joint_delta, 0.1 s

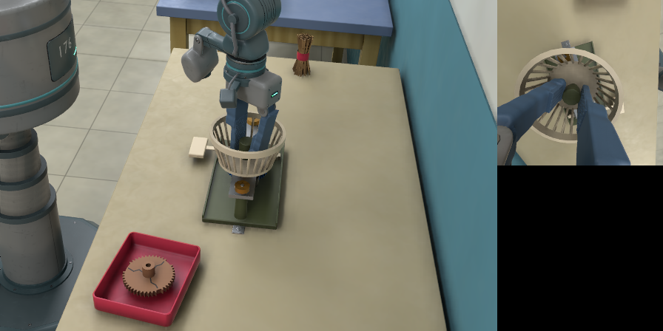R joints 25 52 94 0 34 -84, 563 -251 119, -1 0 -100, -86 51 1, 25. Torso joints 256. Camera 656 -1173 771, -7 80 -60, 99 12 5

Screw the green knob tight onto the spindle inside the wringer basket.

R493501498498496808475
